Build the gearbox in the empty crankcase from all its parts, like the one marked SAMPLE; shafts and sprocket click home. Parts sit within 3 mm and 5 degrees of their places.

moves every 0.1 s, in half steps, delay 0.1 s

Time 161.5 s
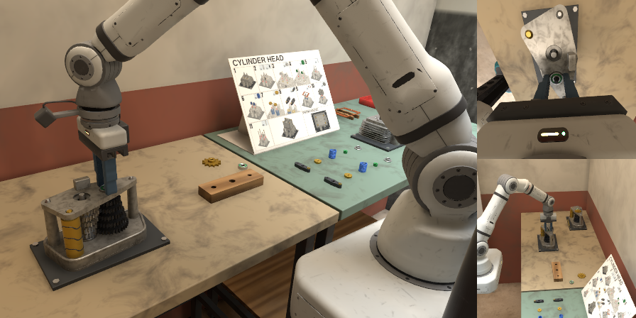C525 R447596409500600500436500577027e523487394

R500502500500500500511
hold
hold
hold
R500492500500498500500
R501474501
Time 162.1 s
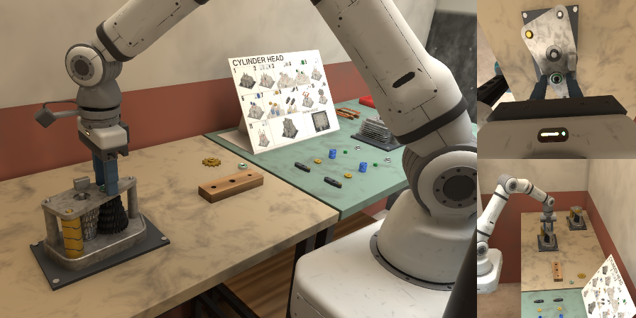C525 R447596409500600500436500576038e524487394

R506462509500496500500
R514466517500492500500
R525484534500488500500
R540502556500484500500
R552514572500482500500
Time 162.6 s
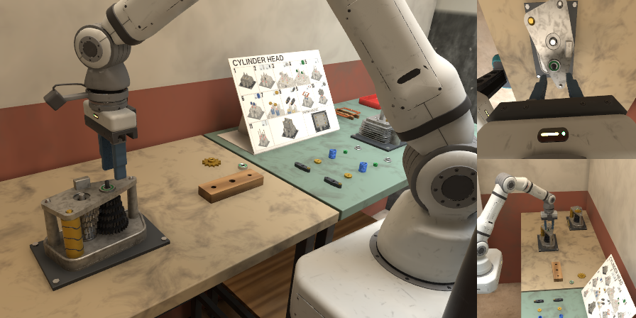C525 R450590414500600501430499572038e528483395

R559518582500482500500
R564520586500480500500
R565522587500480500500
R563522589500480500500
R563520589501480499500
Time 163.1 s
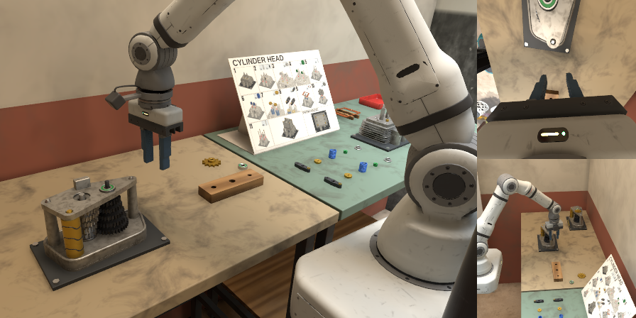C525 R466595436499600500419499558038e535481405

R565520587501480499500
R565520587500480500500
R562520587500480500500
R564520586501480499500
R564522586501480499500
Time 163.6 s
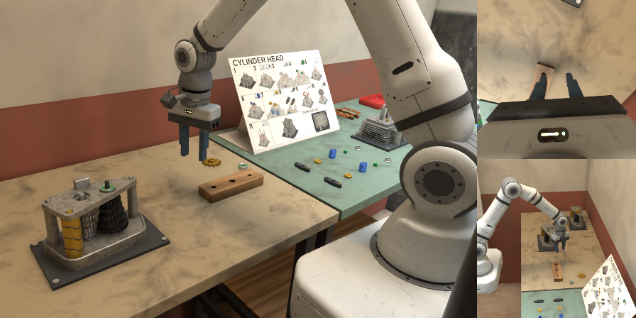C525 R483601460499600500409500542038e540482416

R563522589501482499500
R563520589500482500500
R563520589500480500500
R564520586501480499500
R562520585501480499500
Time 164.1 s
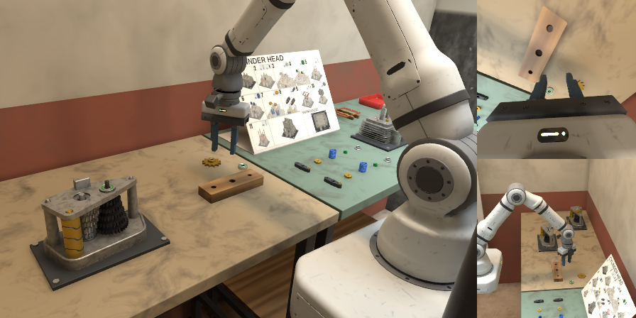C525 R500606483500600499403500525038e545485429

R554520576500482500500
R544524560500484500500
R529528542503488500500
R515532521503492500500
R507530507501494499500
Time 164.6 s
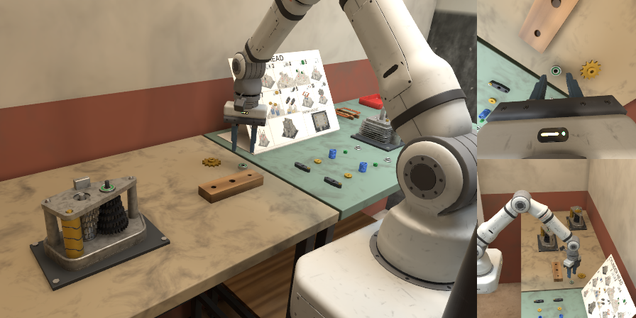C525 R511613500500600500401500511038e549491441

R501522501
R500510500500500500500
R500504500
hold
hold
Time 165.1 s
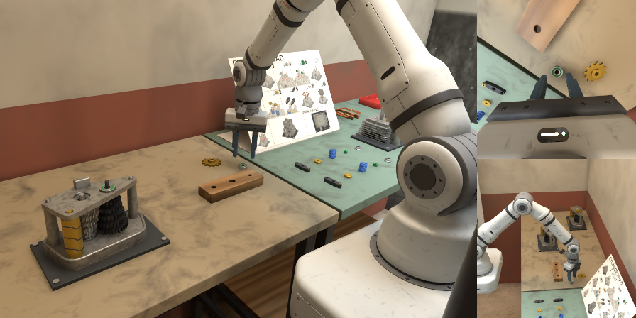C525 R512617500500600500400500509038e548494443

hold
R499516499
R497532500
R497538500
R500528500
R501516499
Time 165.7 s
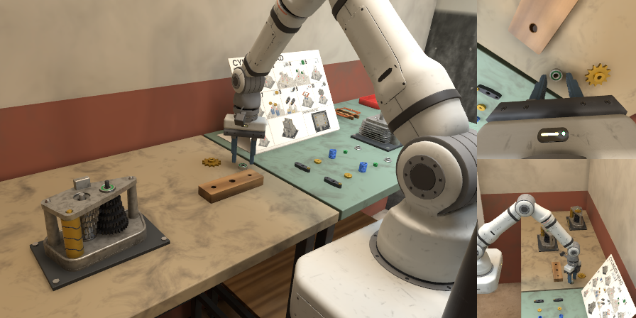C525 R511623500500600500400500509038e547497445

hold
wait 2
R500498500500500500479
hold
R500500500
hold
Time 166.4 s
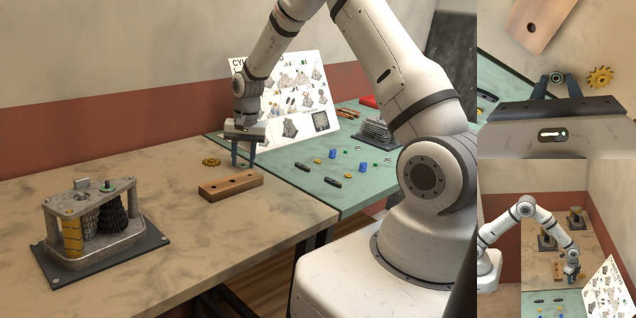C525 R512625500500600500400500509033e546498446

hold
hold
R499490499
R497472497
R490460487
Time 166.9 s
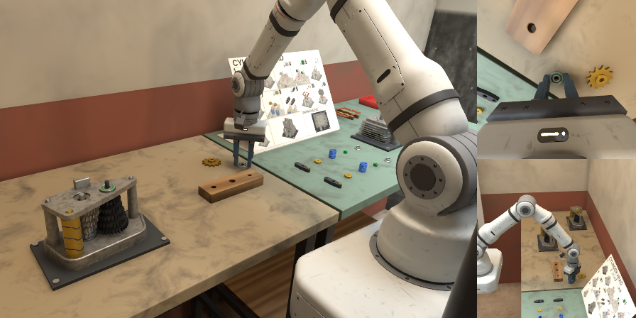C525 R511623500500600500400500509027e547498446

R479460470
R463466450
R449468433
R442468420
R438468415
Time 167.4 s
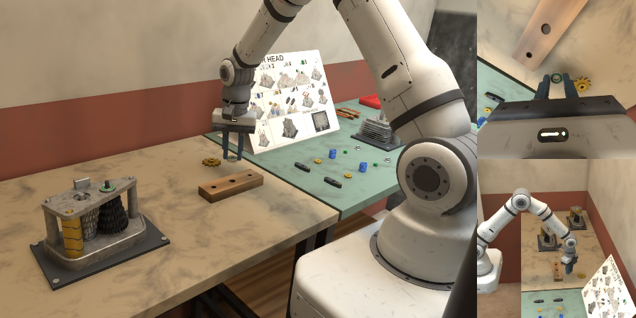C525 R502614488500600500400500509027e545491437

R436468414
R435466415
R436468414
R436468414
R436468414
